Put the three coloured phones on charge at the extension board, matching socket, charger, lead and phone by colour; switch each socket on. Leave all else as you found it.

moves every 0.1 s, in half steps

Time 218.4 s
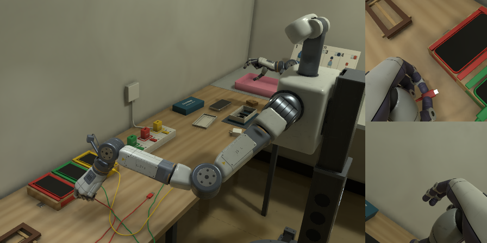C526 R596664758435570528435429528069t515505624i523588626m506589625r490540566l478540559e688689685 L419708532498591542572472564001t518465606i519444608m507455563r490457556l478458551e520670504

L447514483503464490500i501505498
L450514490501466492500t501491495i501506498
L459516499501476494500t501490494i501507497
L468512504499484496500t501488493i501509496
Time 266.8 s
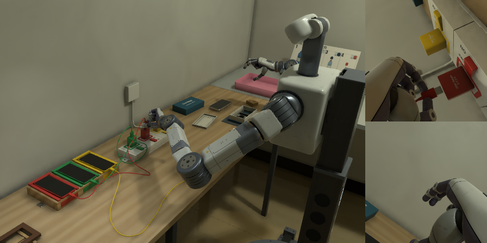C526 R596664758435570528435429528069t515505624i523588626m506589625r490540566l478540559e687689685 L460693648411531534465500406003t517467607i518442608m506455562r490457555l478458550e512677529

hold
L503500500500498500500
L503502500
L501504502500496500500
hold
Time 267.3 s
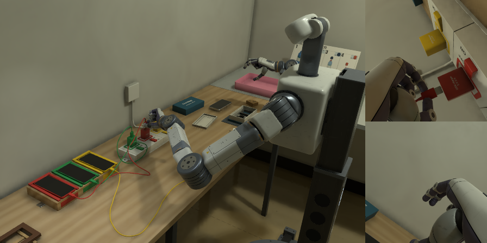C526 R596664758435570528435429528069t515505624i523588626m506589625r490540566l478540559e687689685 L460693648410530533466500406003t517467607i518442608m506455562r490457555l478458550e513678530

L500504500
hold
hold
L500502500499498498500
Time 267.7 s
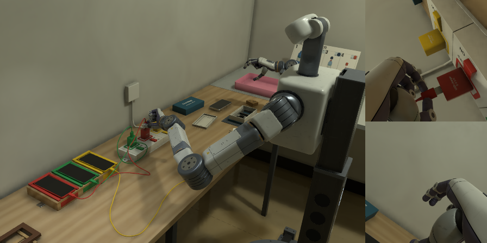C526 R596664758435570528435429528069t515505624i523588626m506589625r490540566l478540559e687689685 L460693648410530532467500406003t517467607i518442608m506455562r490457555l478458550e513679530

hold
L500502500500496500500t501493496
Lt501491495i502508496
Lt501492496
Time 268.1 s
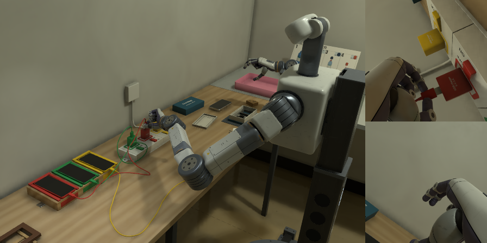C526 R596664758435570528435429528069t515505624i523588626m506589625r490540566l478540559e687689685 L460693648410531530469500405003t517467607i518442608m506455562r490457555l478458550e513680531

Lt501493496i501506497
hold
hold
L497506500502496496500t501491495i502509496
